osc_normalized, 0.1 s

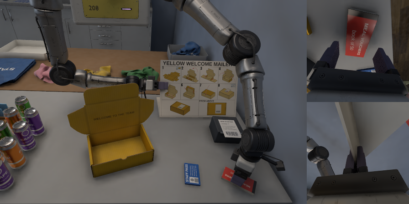R 73 250 151, 8 100 -3, -86 6 -50, 3. L 539 452 52, 0 0 -100, 77 -64 0, 80. Base. Camera 907 42 664, -80 14 -59, 14 99 6

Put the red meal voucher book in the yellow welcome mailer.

[0.000, 0.000, 0.000, 0.000, 0.000, 0.000, 0.24, 0.000, 0.000, 0.000, 0.000, 0.000, 0.000, -0.71, 0.000, 0.000, 0.000]
